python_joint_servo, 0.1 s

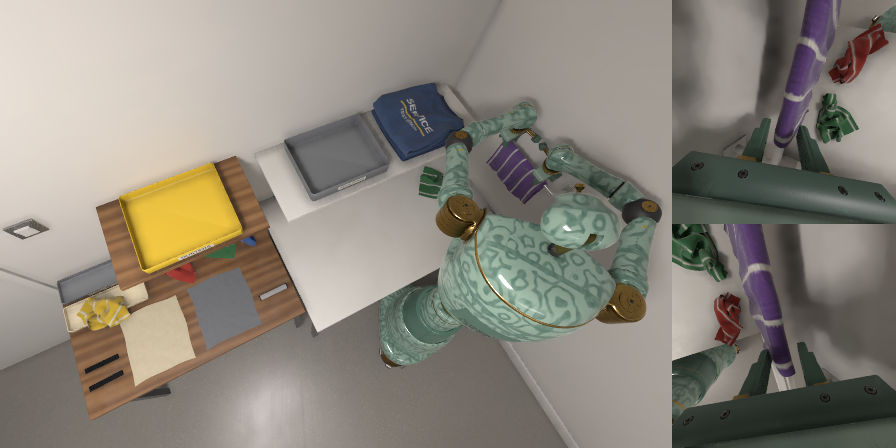R joints 96 4 -106 75 108 -97 44, 527 -20 1188, 29 -18 -94, 81 -48 34, 37. L joints 78 23 -74 62 98 -88 -58, 628 151 1188, 29 -18 -94, -81 48 -34, 37. Torso joints 547. Base. Camera -564 385 2344, 37 15 -92, 52 -85 7
right.servo_j([1.671, 0.071, -1.848, 1.312, 1.887, -1.688, 0.760])
right.gripper.move(0.037)
left.servo_j([1.366, 0.400, -1.288, 1.076, 1.718, -1.539, -1.017])
left.gripper.move(0.037)
torso.move(0.547)
base.move(0.000, 0.000, 0.000)

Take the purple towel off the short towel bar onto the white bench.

right.servo_j([1.672, 0.071, -1.847, 1.312, 1.889, -1.689, 0.760])
right.gripper.move(0.034)
left.servo_j([1.366, 0.400, -1.288, 1.077, 1.720, -1.540, -1.016])
left.gripper.move(0.034)
